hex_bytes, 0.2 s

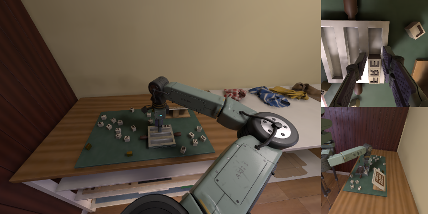R -7 455 404, 0 100 0, -12 0 99, 31. Base. Camera 513, 0 62 79, 100 0 0

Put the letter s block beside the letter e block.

7FE801767800800800BE0800800800
